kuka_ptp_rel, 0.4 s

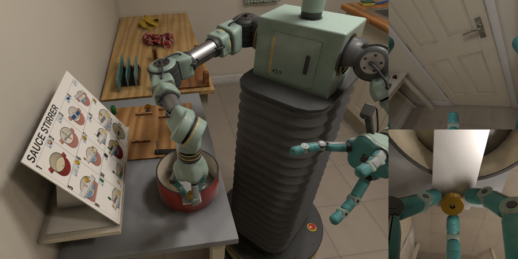R joints 82 13 -87 78 -134 109 92, 549 -33 129, 0 -1 -100, -46 89 -1, 34, tips 0 -25 146, 21 12 146, -22 13 147. L joints 19 49 7 139 64 -68 136, 518 287 394, 94 -34 -7, -33 -94 7, 142, tips 0 82 147, 71 -41 147, -71 -41 147. Torso joints 402. Base. Camera 926 350 788, -57 -54 -62, -67 74 -3

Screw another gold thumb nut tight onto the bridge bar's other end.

R: PTP_REL {A1 3.97, A2 -0.05, A3 -6.80, A4 0.38, A5 7.77, A6 -6.70, A7 -43.39}
R: GRIP(34.2)
